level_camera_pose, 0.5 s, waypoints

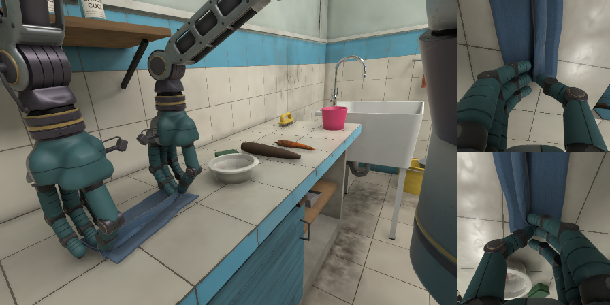R -183 306 658, -6 100 1, -87 -6 50, 2, tips 0 -13 231, 37 -3 231, 0 17 236, -37 -3 230. L -306 305 417, 2 100 5, 87 1 -50, 12, tips 0 20 230, 37 -19 234, 0 -20 234, -37 -18 234. Camera 343, -3 31 95, 100 8 0
R454577415494600501413494550002t500500500i500500500m500500500r500500500 L423576354502600505587501450012t500500500i500500500m500500500r500500500

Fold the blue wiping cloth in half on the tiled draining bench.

R454577415495600501414495551000t500518491i500498499m500484494r500500499 L424577354502600505587501450018t500503501i500496501m500498501r500495500
